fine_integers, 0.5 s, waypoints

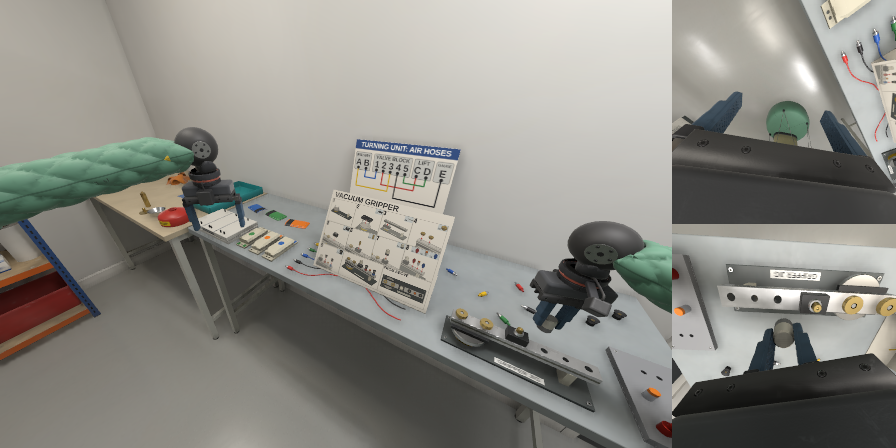R 397 -545 130, 0 0 -100, 43 90 0, 26. L 743 217 259, 0 0 -100, 0 -100 0, 110. Base. Camera 148 -17 572, 86 -14 -50, -16 -99 0
39699,-54517,13043,6919,30620,-16,2582,74278,21732,25898,-31390,0,43,11000,0,0,0

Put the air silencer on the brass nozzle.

40303,-49568,13749,2979,31266,59,0,74249,21724,25929,-31404,-1,20,11000,-4,2,2
